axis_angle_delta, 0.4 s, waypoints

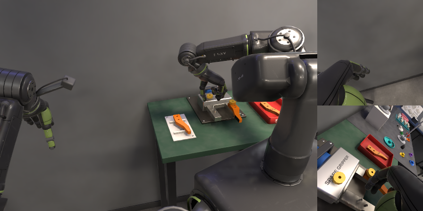R 464 -210 108, 0 0 -100, -32 -95 0, 40, tips 15 19 124, 24 74 125, 7 74 125, -10 40 66, -22 39 60. L 450 383 182, 0 0 -100, -100 0 0, 96, tips 15 12 123, 21 -106 124, 4 -106 125, -13 -107 122, -28 -104 102. Base. Camera -126 307 545, 77 -36 -52, -46 -89 -6

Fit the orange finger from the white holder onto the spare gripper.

right position: 3.9 13.7 -3.2; rotation: 0.26 -0.08 0.96 1.6; gripper: 4.0; thumb: 0.0 0.0 0.0; index: 0.0 0.0 0.0; middle: 0.0 0.0 0.0; ring: 0.0 0.0 -0.1; little: 0.0 0.0 0.0
left position: 0.0 0.0 0.0; rotation: 0.75 -0.62 -0.23 0.1
base: 0.0 0.0 0.0
